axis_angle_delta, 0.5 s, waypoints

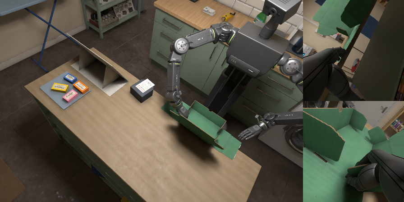R 489 -118 854, -10 5 -99, -3 100 5, 0, tips 13 34 103, 17 41 105, 3 40 104, -10 41 102, -23 42 92. L 296 281 809, 44 2 -90, -77 51 -37, 81, tips 13 31 89, 18 -110 90, 3 -111 91, -11 -111 88, -26 -105 71. Base. Camera 1210 35 1918, -51 -30 -81, -63 77 12

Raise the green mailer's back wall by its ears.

right position: -0.1 0.0 -0.2; rotation: 0.35 0.93 -0.12 0.2; thumb: 0.2 0.8 -0.3; index: -0.1 -0.7 -0.2; middle: 0.0 0.0 0.0; ring: 0.0 0.0 0.0; little: 0.1 -0.1 0.0
left position: -0.5 0.1 -4.2; rotation: -0.72 -0.69 0.06 2.2; thumb: -0.1 0.0 0.0; middle: 0.0 0.0 0.0; little: 0.0 -0.1 -0.1
base: 0.0 0.0 0.0
